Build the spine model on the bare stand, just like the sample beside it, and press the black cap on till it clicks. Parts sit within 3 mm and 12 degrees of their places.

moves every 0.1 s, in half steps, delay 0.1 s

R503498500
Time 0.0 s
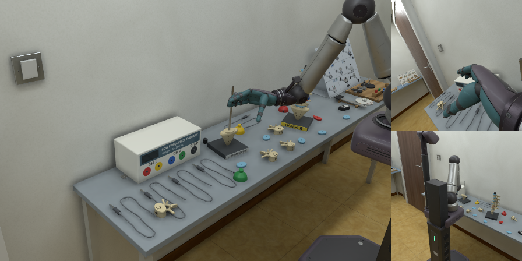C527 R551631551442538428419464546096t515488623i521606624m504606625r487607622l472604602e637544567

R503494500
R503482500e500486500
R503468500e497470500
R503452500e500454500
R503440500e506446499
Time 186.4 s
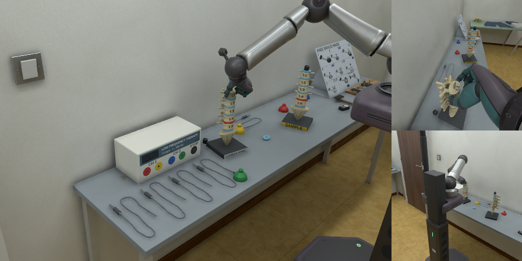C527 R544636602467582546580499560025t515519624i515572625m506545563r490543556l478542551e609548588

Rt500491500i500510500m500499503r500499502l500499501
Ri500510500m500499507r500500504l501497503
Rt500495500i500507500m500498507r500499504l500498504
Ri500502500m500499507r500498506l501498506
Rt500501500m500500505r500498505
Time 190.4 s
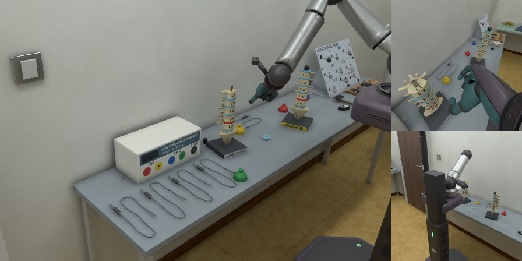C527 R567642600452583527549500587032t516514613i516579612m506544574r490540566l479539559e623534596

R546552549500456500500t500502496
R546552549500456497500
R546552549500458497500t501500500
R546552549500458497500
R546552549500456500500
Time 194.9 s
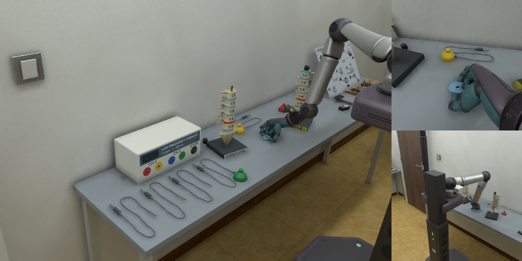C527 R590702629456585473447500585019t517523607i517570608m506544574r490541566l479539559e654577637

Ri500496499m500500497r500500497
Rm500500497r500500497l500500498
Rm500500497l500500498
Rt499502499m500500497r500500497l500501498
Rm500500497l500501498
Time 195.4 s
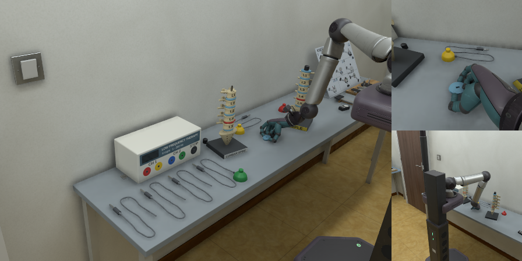C527 R590702628456585472447500585019t517522606i517569608m507544568r490540561l479539555e654577637

hold
Rr499501498l500501499
R500496500
R500488500
R500476500
R500464497t500501499r500501500
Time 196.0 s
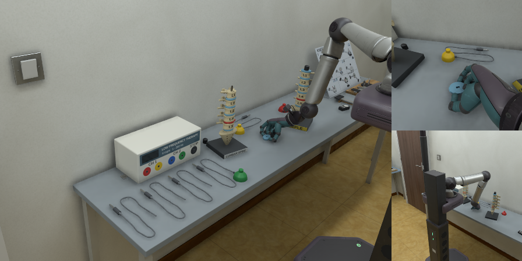C527 R590701629456585472447500585019t517523606i517569608m507544566r490541558l478541553e654576637

R495446494500504500500m500500501r500500501l501500501
R488428486500506500500
R475412477500512500500i500497500r500500501
R463406466500518500500
R453402456500522500500
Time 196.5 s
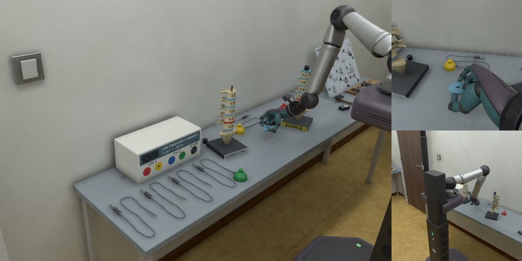C527 R587686626454585475452500588019t517523606i517569608m507544567r490541560l479541554e652564634

R448400452500524500500
R450398454500524500500
R453396456500524500500
R458394459500522500500
R463390463500520500500
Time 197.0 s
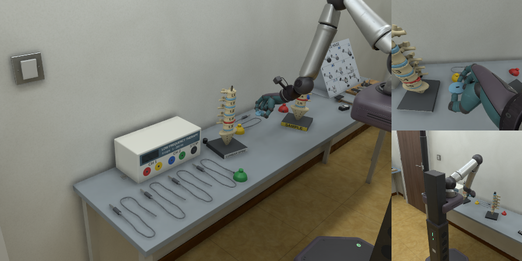C527 R575664617450585484469500595019t517523606i517569608m507544567r490542560l479541554e640542619

R463388466500518500500
R466388468500516500500
R464388469499516502500
R462390470500516500500
R457398471500516500500
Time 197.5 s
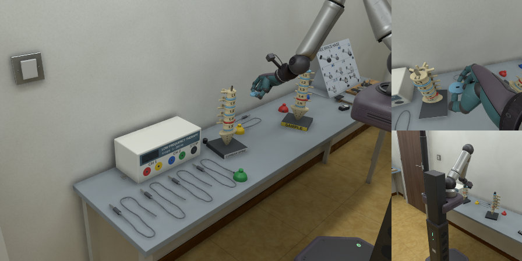C527 R566639609448585491482500598019t517523606i517569608m507544567r490542560l479541554e639520597

R452412475500514500500
R452436478497510500500
R456462485
R469484492500504500500t499500500i501496498m500500501r500500501l500499501
hold
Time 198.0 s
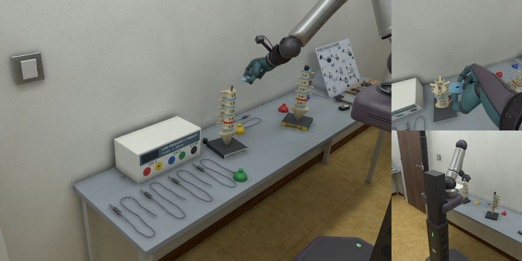C527 R555623605448585494490501600019t517523606i517569608m507544567r490542560l479541554e642511582

R497498500
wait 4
R504500501
hold
hold
R504498501
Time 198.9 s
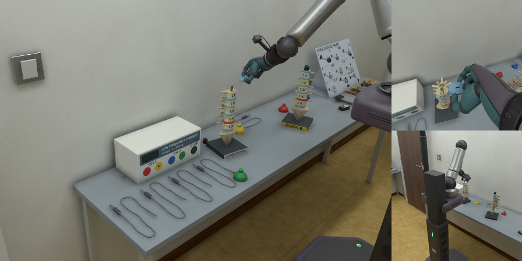C527 R554623605448585495491500600020t517522607i517569607m506544568r490541561l478540555e640511582

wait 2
R490498497
R474498496500498500500e487514511
R458502494t500502499
R452506495500498500500
R458510494
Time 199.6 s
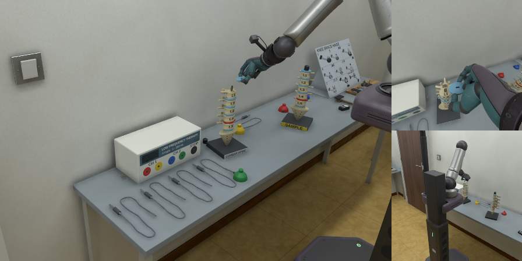C527 R550623604448585495490500600019t517522607i517569607m506544568r490541561l478540555e638513583

R466512495500498503500
R479512495
R490510497
R498510499
R502508501
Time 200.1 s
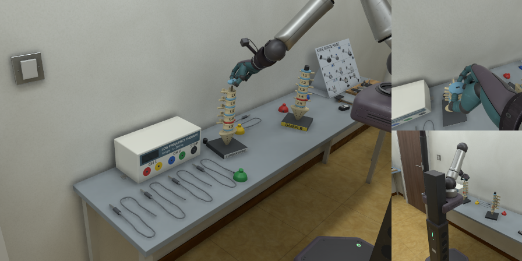C527 R542626603447585495489500599019t517522606i517569607m506544568r490541561l478540555e633518585

R502508501500500500500
R503508500
R503510500
R503512500
R504514501
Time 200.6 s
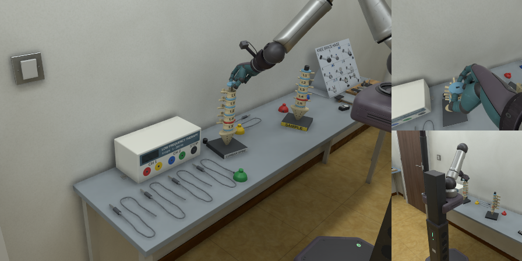C527 R542629603448585495489500599019t517522606i517569607m506544568r490541561l478540555e631519585

R503514500
R504514501
R503516500
R503514500
R503510500
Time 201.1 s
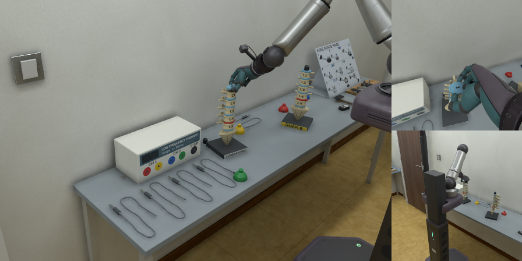C527 R542632603448585495489500599019t517522606i517569607m506544568r490541561l478540555e629521586

hold
hold
hold
Rt500501500i500499500
Rt500499500i500499500
Rt500498500i500502500
